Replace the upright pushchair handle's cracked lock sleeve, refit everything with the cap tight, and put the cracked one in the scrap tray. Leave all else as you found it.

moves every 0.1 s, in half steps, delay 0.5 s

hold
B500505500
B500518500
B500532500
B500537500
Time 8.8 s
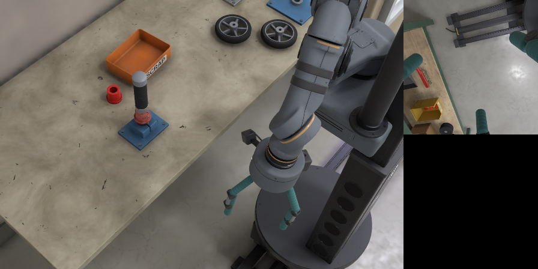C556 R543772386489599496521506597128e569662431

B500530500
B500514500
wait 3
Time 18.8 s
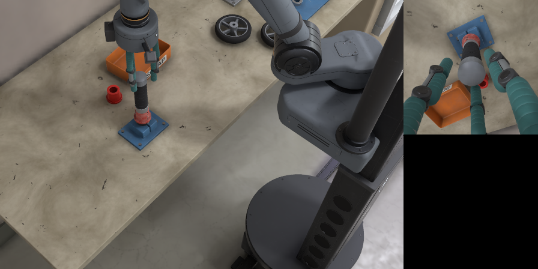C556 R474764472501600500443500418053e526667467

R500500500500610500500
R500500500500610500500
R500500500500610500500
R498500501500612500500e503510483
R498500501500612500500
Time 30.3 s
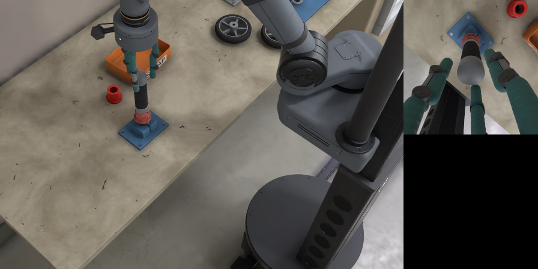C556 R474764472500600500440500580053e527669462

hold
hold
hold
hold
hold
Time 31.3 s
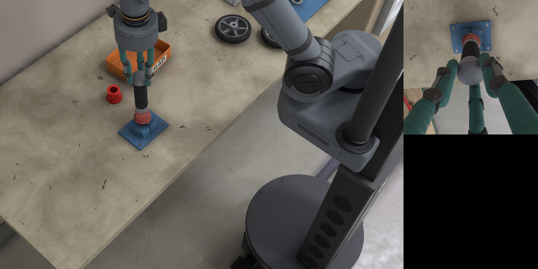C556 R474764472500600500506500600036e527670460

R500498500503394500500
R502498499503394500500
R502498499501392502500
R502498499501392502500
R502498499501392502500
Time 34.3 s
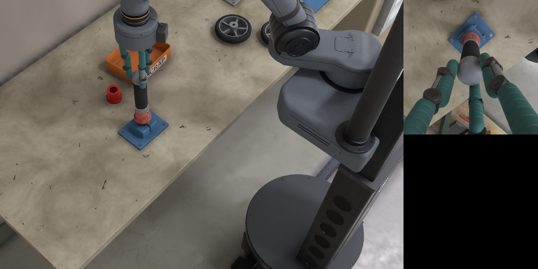C556 R473763472499600500564501577036e527666476

R521468492500516500500
R541470485500528500500
R562500477499544498500
R574538473499556498500
R568566475499562498500
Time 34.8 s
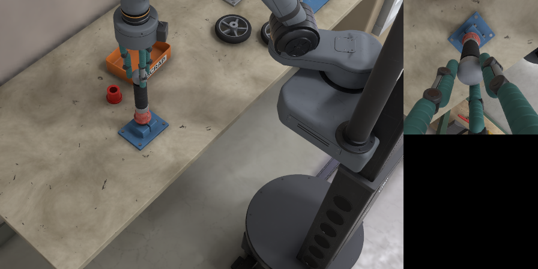C556 R474761472500600500565500576036e527666475

R558582478499564498500
R546592481499568498500e478510469
R538596487499570498500
R529598489500570500500
R522600493500568500500
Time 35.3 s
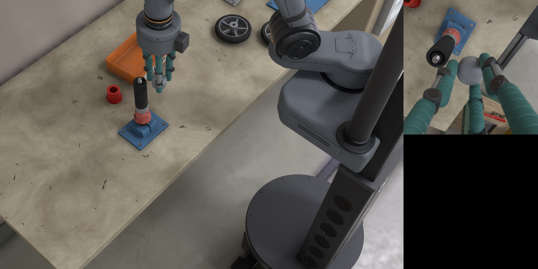C556 R490765466499600500591501542036e539660472

R516602495500564500500
R510602497501560502500
R505592496501550502500
R503576498501538502500
R500556500500522503500
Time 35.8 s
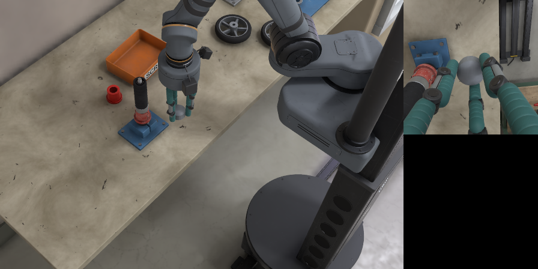C556 R499789462500600500599500486036e530664466

R500538500498510501500
R500522500
R500514500500500500500
hold
hold
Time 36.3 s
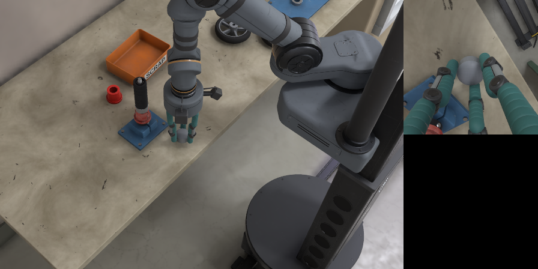C556 R501815461500600500582500442036e508683462

hold
R500500500
hold
hold
hold
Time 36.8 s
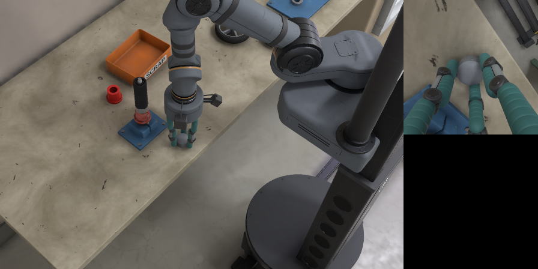C556 R501818461500600500581500441036e506686462

R500502500500500500518
hold
hold
R498502501
hold
hold
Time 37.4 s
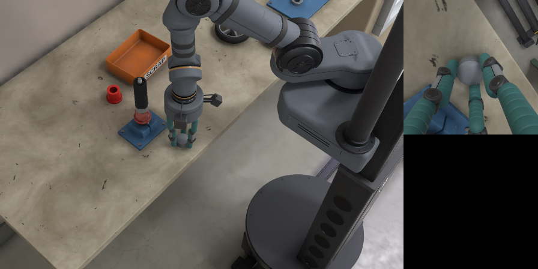C556 R501818461500600500581500441036e506686462

R500492500
R500476500
R502470499
R500482500
hold
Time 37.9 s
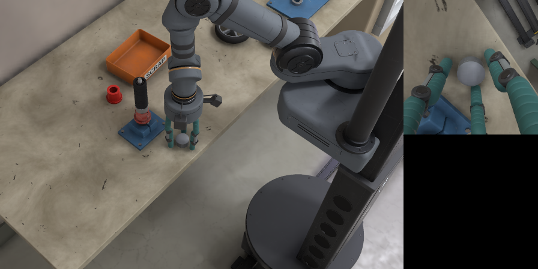C556 R501818461500600500581500441054e506686462

hold
R501498502500500500522e504500495
R500484507498502501500
R499464508496504501500e538472507
R497454510493506500500
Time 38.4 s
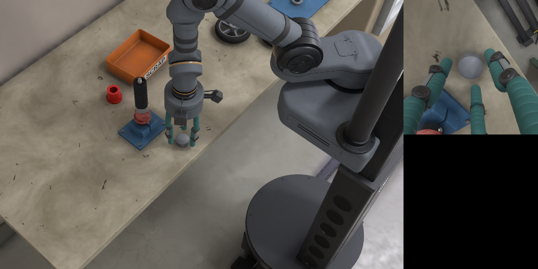C556 R501813461500600500581500441054e509682462

R498448507488508501500
R499446516482516503500
R495444524471528501500
R491446521464534502500
R490452517461534501500
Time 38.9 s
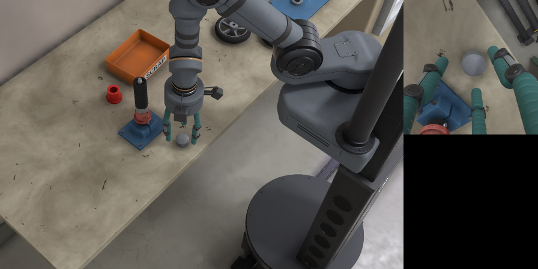C556 R501809463500600498579499439074e515677464

R491456514460538502500
R493460515460540500500
R493460515459542498500
R491458514459546498500
R489458515462550498500
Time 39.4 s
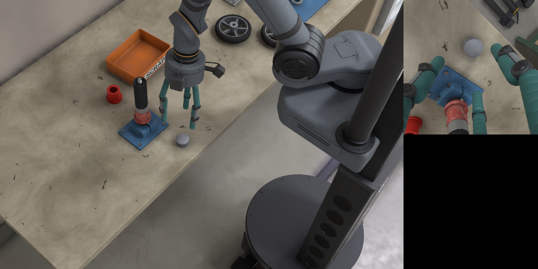C556 R500795466495598479567487426076e525670475

R486458518467554499500
R483460517472556503500e539492519
R483462517478554507500e545496494
R482466513483550507500e543496478
R478470511487548509500e539494472
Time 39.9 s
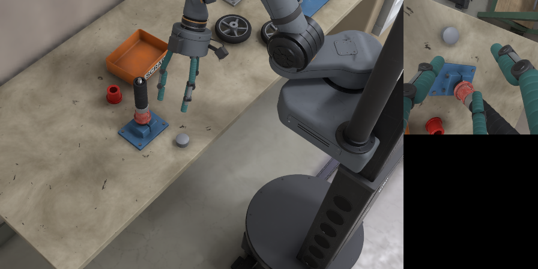C556 R496782470478582447531455416076e532668496

R474478509488542511500e528504474
R472488506489538513500e519514476
R476498501493528510500e510518480
R485504496495518506500e505516486
R492504499498510504500
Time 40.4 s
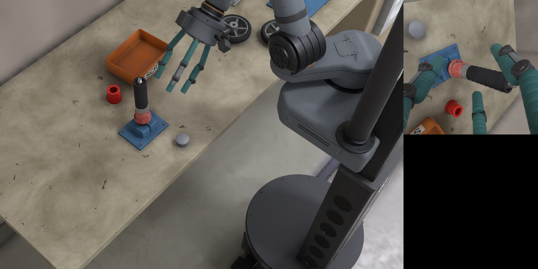C556 R492772475450569448496438422076e541667496

hold
hold
hold
R488506494
R473514487e483516483
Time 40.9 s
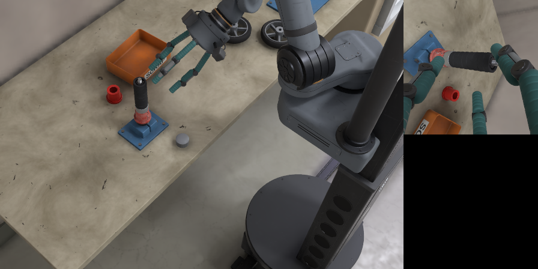C556 R486770476429559462479430432076e546670490

R460522480
R454528474
R455532476
R460532480
R471526484e480528480
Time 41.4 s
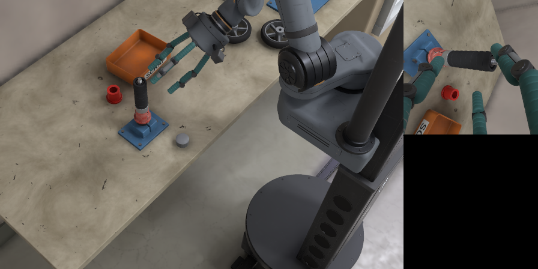C556 R484770475428558462479430432076e544672489

R479518488500502500460
R490508493
hold
hold
hold
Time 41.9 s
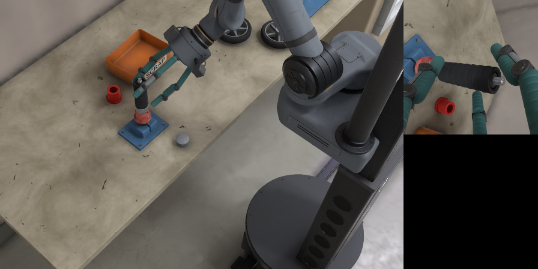C556 R472778469428558462479430432076e536680485

hold
hold
hold
hold
R500484500
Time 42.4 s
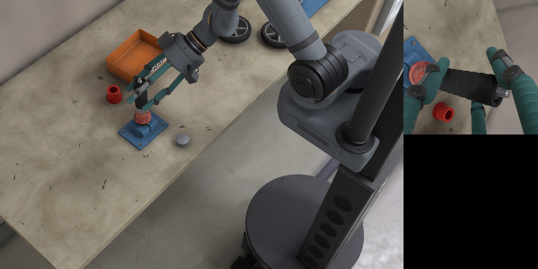C556 R470780468428558462478430432057e535681484

R498464501
R498438501
R498416501
R498400501
R502398503
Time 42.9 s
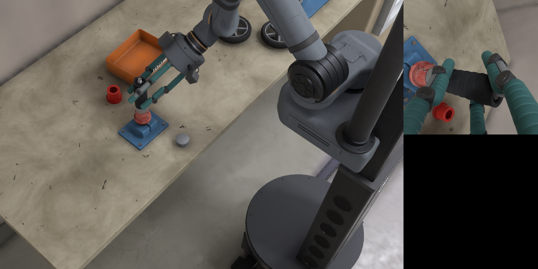C556 R470780468428558462478430432047e536680483

R525420514501496502500
R552456524501490502500
R571504530500486500500
R576546529499482498500
R572574527498480497500
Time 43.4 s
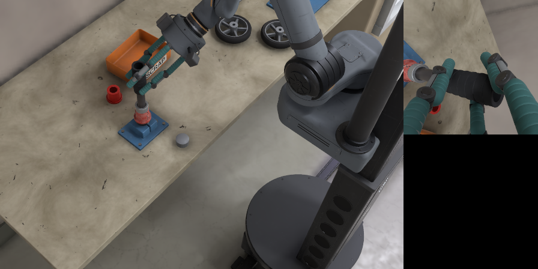C556 R470759468429559462478430432046e546665473

R567584523499480496500
R559590519500480497500
R551594515502478499500
R541598512502480499500
R534600510500482497500
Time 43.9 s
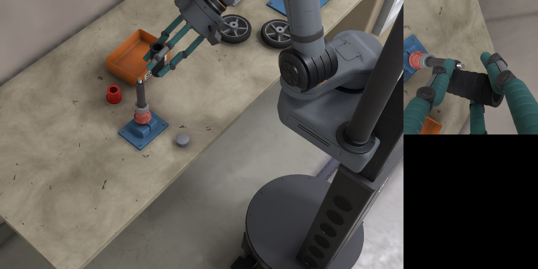C556 R484755473432559457484431429046e551663479

R528602507500482497500
R519600506502484499500
R512588503502488499500
R507570500502492499500
R502550499
